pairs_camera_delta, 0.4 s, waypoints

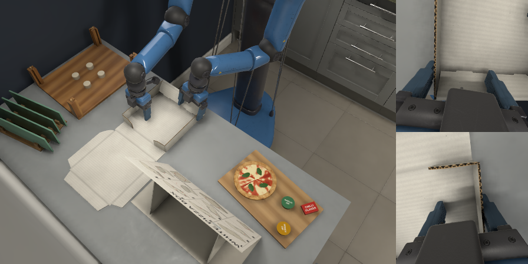R -236 -81 1379, -4 58 81, -78 -53 34, 66. L -31 -92 1355, -19 60 78, -72 -62 30, 94. Base. Camera 1109, -1 -56 -83

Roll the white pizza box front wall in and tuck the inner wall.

R: position x=+0 y=+4 z=+11 rotation rx=+1.1 ry=-0.9 rz=+0.5 | L: position x=+3 y=+1 z=+6 rotation rx=-0.5 ry=+0.8 rz=-1.0 grip=-1 | base forward=+0 left=+0 turn_left=+0.0
